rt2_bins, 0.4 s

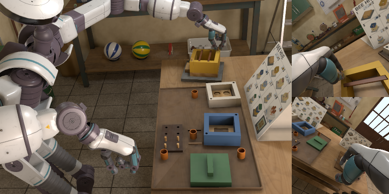R 396 -499 281, -1 0 -100, 99 -13 -1, 21, tips 21 29 153, 23 86 155, 9 55 93. L 905 503 140, 5 -1 -100, -100 5 -5, 0, tips 22 -45 153, 25 -69 155, 9 -56 79. Base. Camera 516 -1236 1054, -3 82 -57, 99 -4 -10

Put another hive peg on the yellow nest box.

0 128 128 128 128 128 128 211 128 128 128 128 128 128 128 128 128 128 128 126 128 128 128 255 128 130 129 128 126 128 128 128 128 128 128 128
